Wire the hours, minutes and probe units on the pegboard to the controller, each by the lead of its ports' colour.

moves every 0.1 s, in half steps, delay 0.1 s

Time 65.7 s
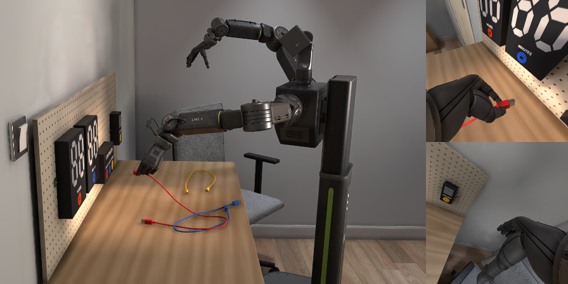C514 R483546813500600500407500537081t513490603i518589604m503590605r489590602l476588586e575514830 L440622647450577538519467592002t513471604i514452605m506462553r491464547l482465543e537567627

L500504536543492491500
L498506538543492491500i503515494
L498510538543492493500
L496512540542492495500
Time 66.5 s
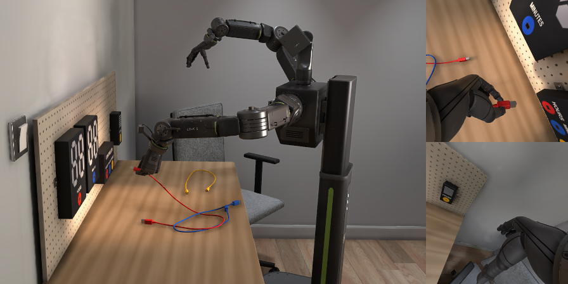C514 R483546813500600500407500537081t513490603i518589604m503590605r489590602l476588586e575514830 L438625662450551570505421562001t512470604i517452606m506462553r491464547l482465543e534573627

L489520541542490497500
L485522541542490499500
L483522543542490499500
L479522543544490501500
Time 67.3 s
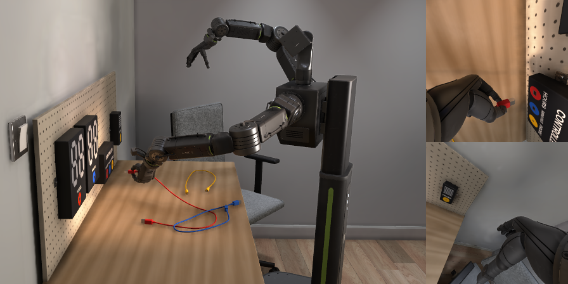C514 R483546813500600500407500537081t513490603i518589604m503590605r489590602l476588586e575514830 L430633677441512580499401514001t515471604i514452605m506462553r491464547l482465543e529587631

L446520531528492502500
L449516523516496503500
L455510513t501485495i502515494
L468504506
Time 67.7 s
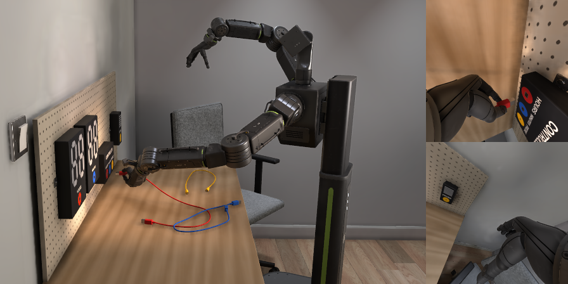C514 R482546813500600500407500537081t513490603i518589604m503590605r489590602l476588586e575514830 L420636682438499579499400498001t515471604i514452605m506462553r491464547l482465543e523599639

L480500503500498500500
L492498502
L498498500
L500498500
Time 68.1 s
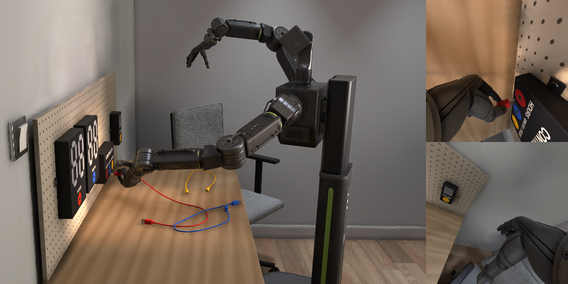C514 R483546813500600500407500537081t513490603i518589604m503590605r489590602l476588586e575514830 L417636682438499578499400498001t515471604i514452605m506462553r491464547l482465543e519601644

hold
hold
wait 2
L500496500496500500500t500485494
L498496500494500500500
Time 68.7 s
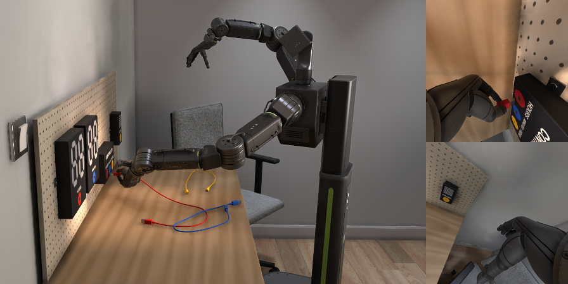C514 R483546813500600500407500537081t513490603i518589604m503590605r489590602l476588586e575514830 L416637682438499578499400498001t515471604i514452605m506462553r491464547l482465543e519602644

L496496500492502500500
L496498500492502500500
L496498498
L498498500496500500500
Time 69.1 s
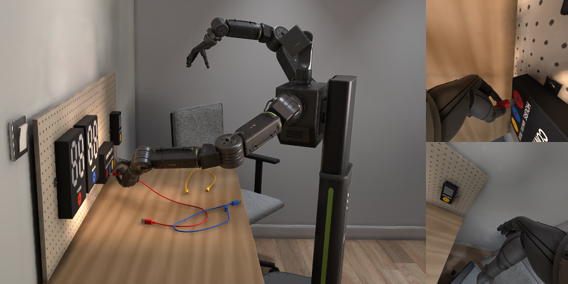C514 R483546813500600500407500537081t513490603i518589604m503590605r489590602l476588586e575514830 L415637682438502579499400502001t514470604i514452606m506462553r491464547l482465543e518601645

L500498500
L500498502498500500500
hold
hold
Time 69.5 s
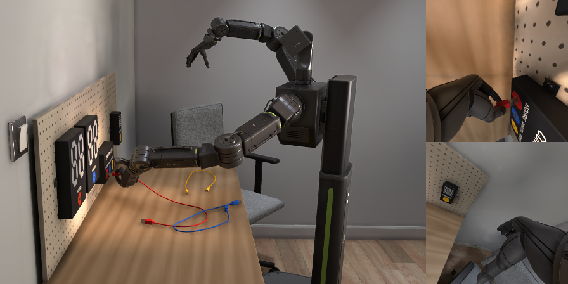C514 R483546813500600500407500537081t513490603i518589604m503590605r489590602l476588586e575514830 L414637682438504579499400504001t514470604i514451606m506462553r491464547l482465543e517601646

L504496500
hold
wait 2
L502498500
L500496500502500498500
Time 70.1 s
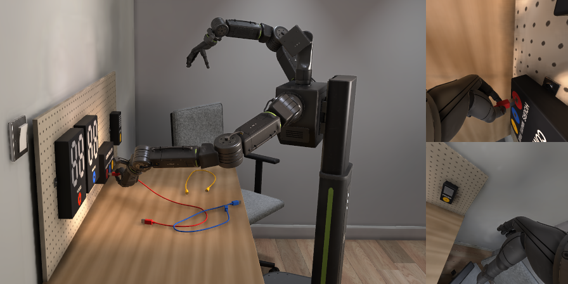C514 R483546813500600500407500537081t513490603i518589604m503590605r489590602l476588586e575514830 L415637681438504579499400504001t514470604i514451606m506462553r491464547l482465543e517601646

L500496500502500496500
L500496500502500494500
hold
L498496500
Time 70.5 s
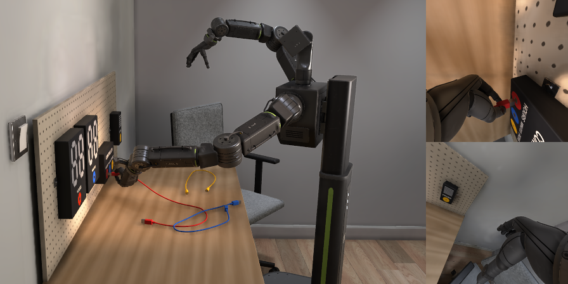C514 R483546813500600500407500537081t513490603i518589604m503590605r489590602l476588586e575514830 L414636681439504579497400503001t514470604i514451606m506462553r491464547l482465543e516601647

L498496500
L496496500
L496498500
Lt501486495i502517493
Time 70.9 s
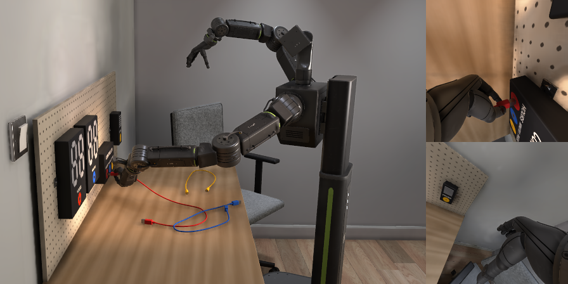C514 R483546813500600500407500537081t513490603i518589604m503590605r489590602l476588586e575514830 L413636681439505579496400503001t514470604i514451606m506462553r491464547l482465543e515601648

L498498502
hold
hold
hold
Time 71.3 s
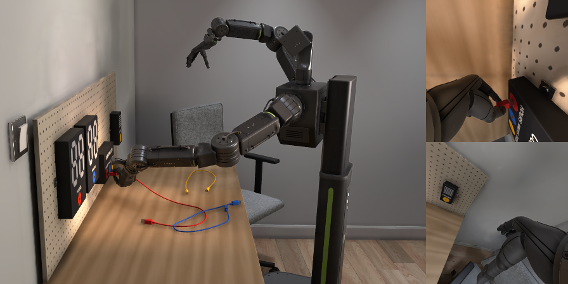C514 R483546813500600500407500537081t513490603i518589604m503590605r489590602l476588586e575514830 L412636681439505579496400503001t513471604i513452605m506462552r491464547l482465543e514601649

hold
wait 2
L502496500
hold
L500496500
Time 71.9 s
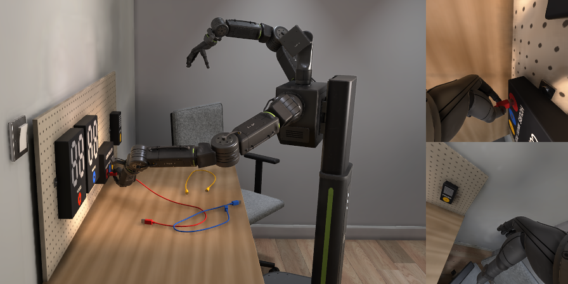C514 R483546813500600500407500537081t513490603i518589604m503590605r489590602l476588586e575514830 L412636681439505579496400503001t513471604i513452605m506462552r491464547l482465543e514601649

L500496502
hold
L500498502
hold
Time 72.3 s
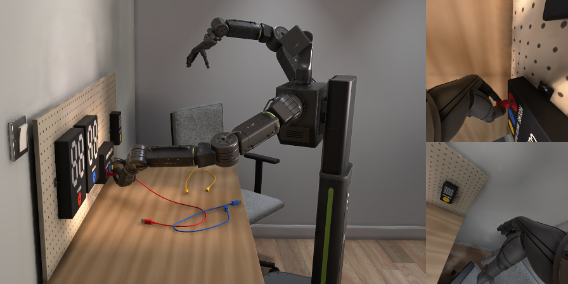C514 R483546813500600500407500537081t513490603i518589604m503590605r489590602l476588586e575514830 L412636681439505579496400503001t513471604i513452605m506462552r491464547l482465543e514601649

hold
hold
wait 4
L500496502
L498496502
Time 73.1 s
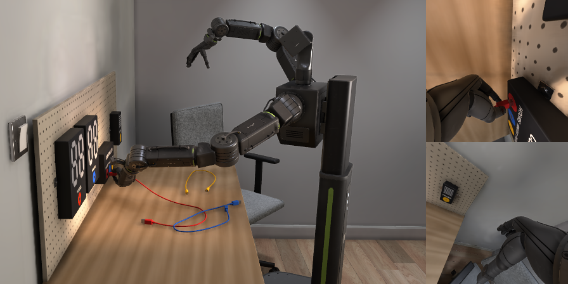C514 R483546813500600500407500537081t513490603i518589604m503590605r489590602l476588586e575514830 L412636681439505579496400503001t513471604i513452605m506462552r491464547l482465543e514601649

L498496502
L496496502
L496496502
L496496502
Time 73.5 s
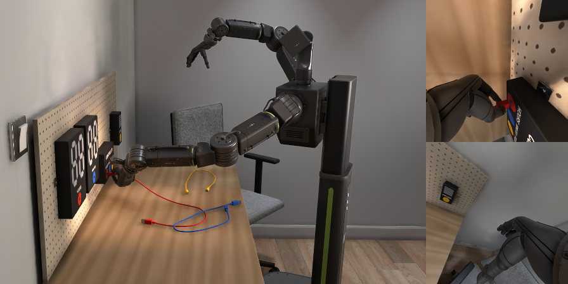C514 R483546813500600500407500537081t513490603i518589604m503590605r489590602l476588586e575514830 L411636681439505579496400503001t513471604i513452605m506462552r491464547l482465543e513601650

hold
L498496504
L498496504
hold
hold
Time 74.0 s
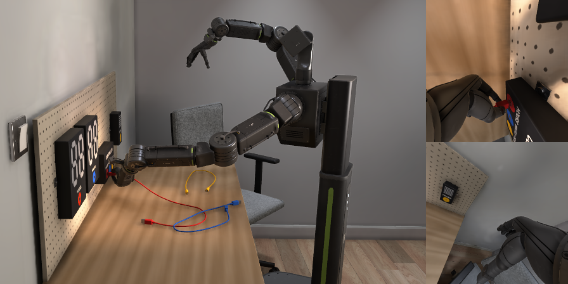C514 R483546813500600500407500537081t513490603i518589604m503590605r489590602l476588586e575514830 L411636681439505579496400503001t512470604i513451605m506462552r491464547l482465543e512601651

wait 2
L502496502t501493498i501509497
Lt501500500i500501500
Lt500501500i500499500
L504496502t500502500i500499500
L510498503t500502500i500499500
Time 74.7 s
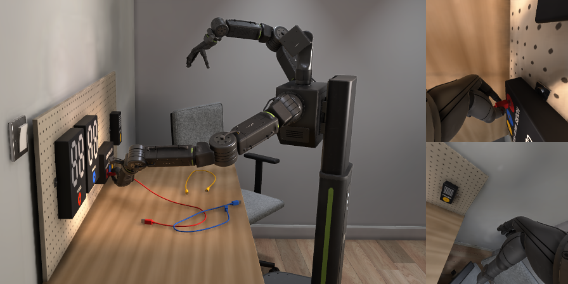C514 R483546813500600500407500537081t513490603i518589604m503590605r489590602l476588586e575514830 L411636680439505579496400503003t512471604i513450606m506462552r491464547l482465543e513601651

L518498503t500503500i500498500
L522498503t500502500i500498499
L524498501t500501500
L522500499i499498499m500500502r500502502l500500502
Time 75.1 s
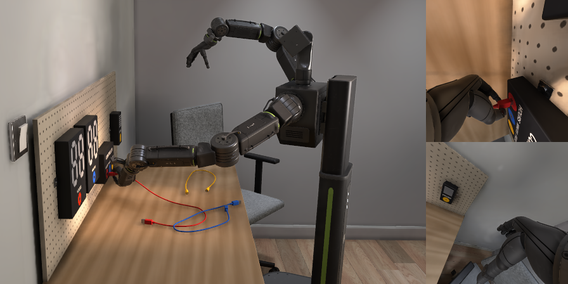C514 R483546813500600500407500537081t513490603i518589604m503590605r489590602l476588586e575514830 L413636681438505579496400503007t512474604i513448606m506462552r491464547l482465543e514601648

L520500501t501501500m500501506r500502505l500501503
L514498501i500499500m500501504r500501504l501503504
L512498503500502500500m500501506r500499504l501502504
Lr500500504l500500503
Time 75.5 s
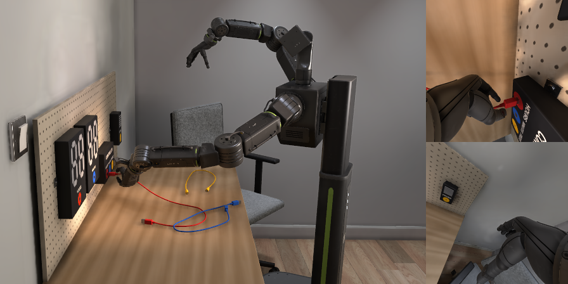C514 R483546813500600500407500537081t513490603i518589604m503590605r489590602l476588586e575514830 L416636681438505579496400503008t513475604i513445605m506463557r491466551l482466546e517600645

Lm500500504r500500504l500500502
hold
Lm500500502l501500501
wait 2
L500498502t500497501i500504501l500500501
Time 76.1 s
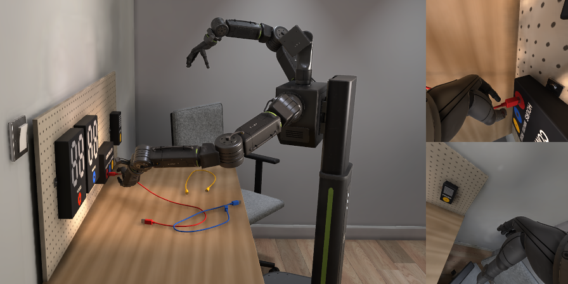C514 R483546813500600500407500537081t513490603i518589604m503590605r489590602l476588586e575514830 L416636681439505579496400503008t513475604i513445605m506464562r491466555l482467549e518600645

hold
L500498502i500505500
Lt500495500i501507500
L502498500t500495500i501507500
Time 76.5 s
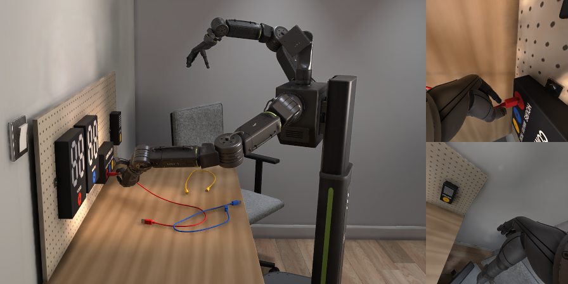C514 R483546813500600500407500537081t513490603i518589604m503590605r489590602l476588586e575514830 L416637681439505579496400503004t513472605i513449606m506464562r491466555l482467550e517600645

Lt500495500i501507500
Lt500495500i501508498
Lt501490497i502512496r500500499l500500499
L500498502t502482493i504520492m500500498r500500497l500500498
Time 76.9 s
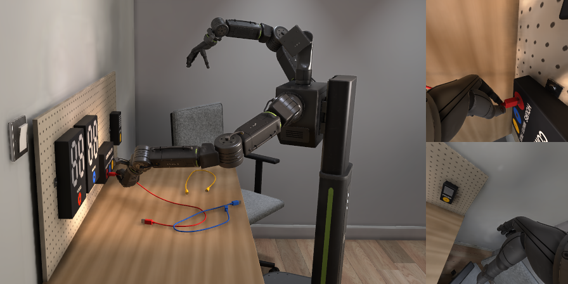C514 R483546813500600500407500537081t513490603i518589604m503590605r489590602l476588586e575514830 L416637681439505579496400503000t513469605i514454606m506464562r491466555l482467550e517601645

L498498502t503475488i506527486m500500497l501500498
L494498502l501499498
L490496501t503473487i506528485m500500497r500500498l501499498
L486496501t504472485i506530482m500500497r500500498
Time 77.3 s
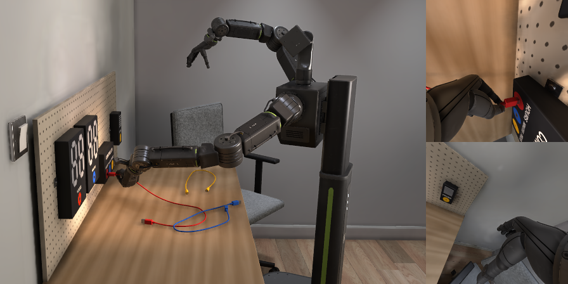C514 R483546813500600500407500537081t513490603i518589604m503590605r489590602l476588586e575514830 L415637681439505579496400503000t512466604i514457605m506464559r491466553l482467548e517601646

L484496501t505471484i507531481r500500498l500500498
L480496499m500500497r500500498l500500498
L476496497t508477487i506528482r500500498
L474496494t509478488m500500497r500499498l500500498
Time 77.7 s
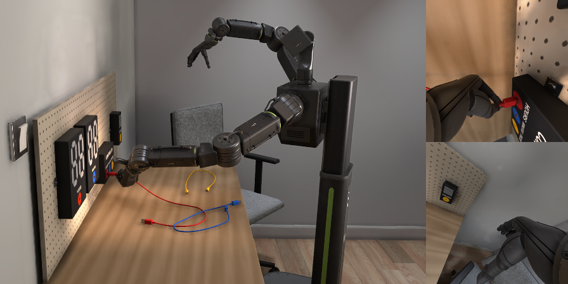C514 R484546814500600500407500537081t513490603i518589604m503590605r489590602l476588586e575515830 L414637682440505580495400503000t507459601i515460604m506464556r492466550l482466545e515601649

L472494494r500499498
Lm500499498l500499498
Lr500499498
hold
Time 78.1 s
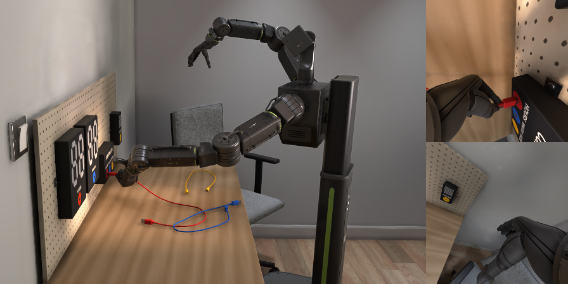C514 R484546814500600500407500537081t513490603i518589604m503590605r489590602l476588586e575515830 L414637682440506580495400503000t507459601i514460604m506463554r492465548l482466544e513602650

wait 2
L488496495t509482491i505525485
L502496494t507495498i502510494m500500502r500500501l501501502
L504496496t506511503i499493500m500501506r500502506l501501504
Lt506517504i498486501m500501508r500502507l501502506
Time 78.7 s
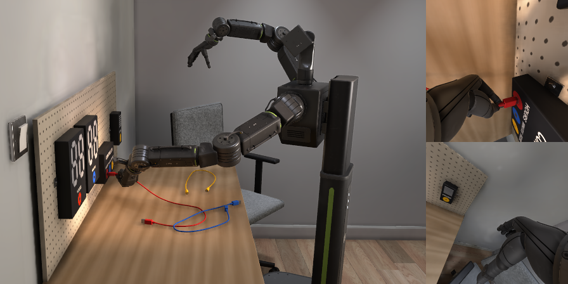C514 R484546814500600500407500537081t513490603i518589604m503590605r489590602l476588586e575515830 L414637682440505580495400503000t507459601i514460604m506462553r492464547l482465543e515601649

L502494496t507518503i498484501r500501506l500501505
L504496496t506513502i498485501m500500502r500500504
L506496498t501504500i499493500m499500502r500500502
L508496500t499499500i499500500l500500501
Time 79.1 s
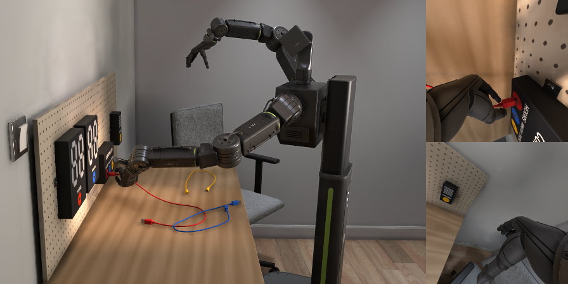C514 R482546813500600500407500537081t513490603i518589604m503590605r489590602l476588586e575514830 L414637681439505579496400503010t513476605i513445605m506464561r492466555l482467549e516601647

L508496500
Li500503500
hold
L504498500
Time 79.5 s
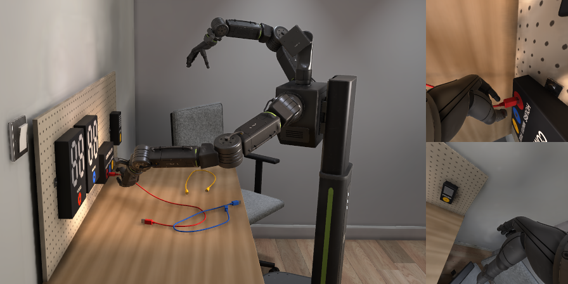C514 R483546813500600500407500537081t513490603i518589604m503590605r489590602l476588586e575514830 L415637681439505579496400503009t513476605i512445605m505464562r492466556l482467550e517601646

hold
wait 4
L504496502t500495500i500504500
hold
L504496502t500495500i500504500
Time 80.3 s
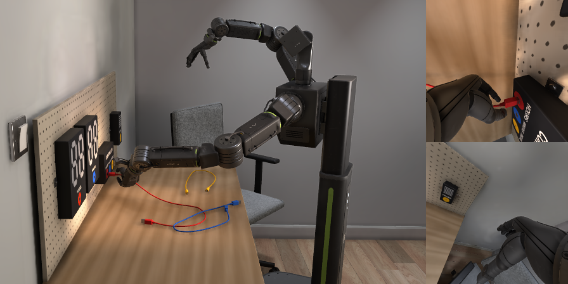C514 R483546813500600500407500537081t513490603i518589604m503590605r489590602l476588586e575514830 L416637681439505579496400503006t513474605i513447605m505464562r492466556l482467550e517601646

L504496502t500495500i501504500
Lt500495500i501504500
Lt500495500i501504500
Lt500495500i500505500
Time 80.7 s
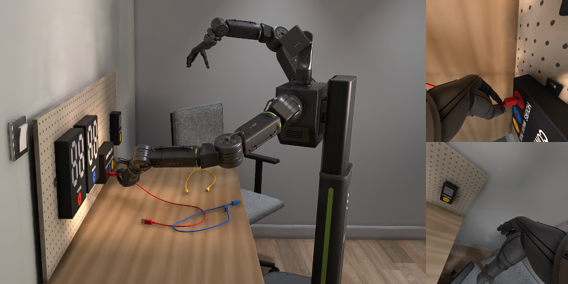C514 R483546813500600500407500537081t513490603i518589604m503590605r489590602l476588586e575514830 L416636681439505579496400503000t513468605i514451605m505464563r492466556l482467550e517601645

Lt501493498i501507498
L500498502t502482493i503518493m501500498r500500498l500500498
L498498502t503472486i505527486m501500497l501500498
L494498502t504470485i506528485r500500497
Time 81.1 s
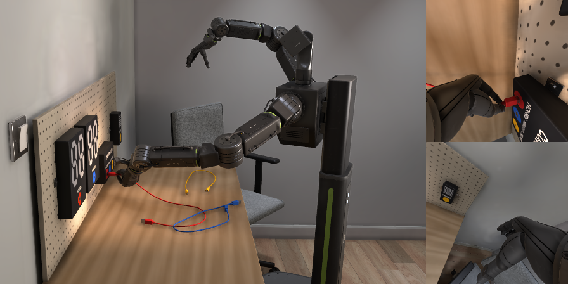C514 R483546813500600500407500537081t513490603i518589604m503590605r489590602l476588586e575514830 L416636681439505579496400503000t512466605i513453606m505464562r492466555l482467549e517601646

L490498501t504469483i506531482m500500497l501499498
L486498501i507531482m500500497r500500498
L484498501r500500498l500500498
L482498497m500500497r500500498l500500498
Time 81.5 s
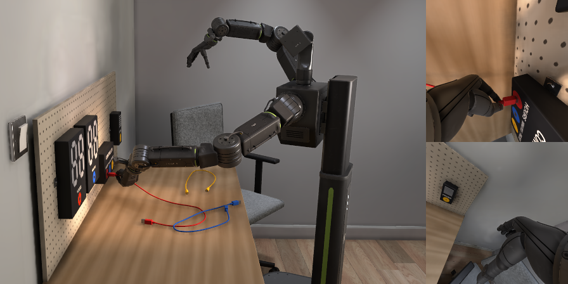C514 R483546813500600500407500537081t513490603i518589604m503590605r489590602l476588586e575514830 L414636682440505580496400503000t510461603i514455605m506463558r492466552l483466547e516601647

L480496493
L480496493t508479488i505524485m500500498r500500498l500500498
L481494491m500500498r500500498
Lm500500498l500499498
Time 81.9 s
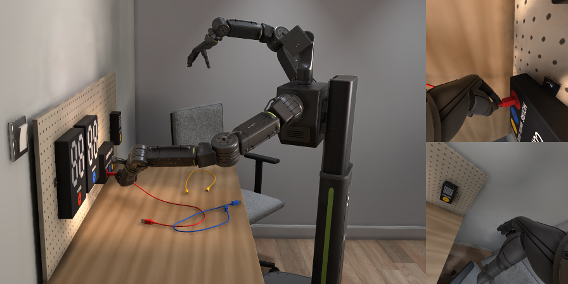C514 R484546814500600500407500537081t513490603i518589604m503590605r489590602l476588586e575515830 L413637683440505580495400503000t506455600i514459604m505462556r492466550l482467545e514602650

Lm500500498r500499498
Lm500500498
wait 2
L481496487t511475483i507530478r499499499l500499500
Lt511473482i507531477
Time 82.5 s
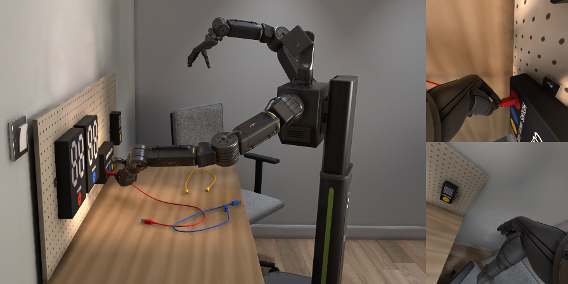C514 R484546814500600500407500537081t513490603i518589604m503590605r489590602l476588586e575515830 L413637683440506580495400503000t506455600i514458604m505461555r492465548l482465543e513602651

L479494489
L479494491t511474482r500499500
L477494489
hold
